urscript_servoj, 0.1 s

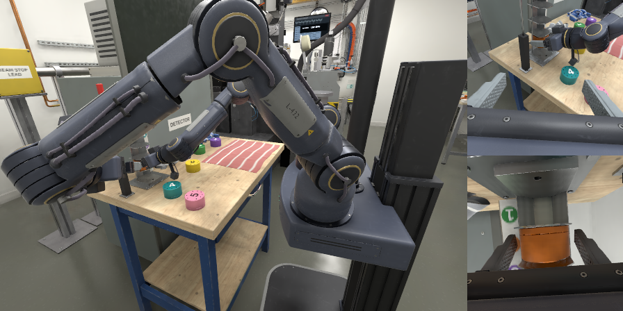R joints -21 75 10 67 55 -51 119, 735 36 904, 91 -13 -39, 14 99 0, 82. L joints 28 34 -9 77 56 79 -120, 558 331 1033, 43 -81 -39, -88 -47 0, 110. Torso joints 503. Base. Camera 121 686 1247, 30 -88 -37, -95 -31 -3
servoj([-0.3593, 1.3015, 0.1711, 1.1656, 0.9677, -0.8881, 2.0835]) # right
rq_move(65) # right
servoj([0.4952, 0.5957, -0.1515, 1.3416, 0.9794, 1.3781, -2.1014]) # left
rq_move(0) # left
set_torso([0.503])
set_base([0.000, 0.000, 0.0000])

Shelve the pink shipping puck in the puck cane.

servoj([-0.3722, 1.2701, 0.1750, 1.2564, 0.9482, -0.9346, 2.1379]) # right
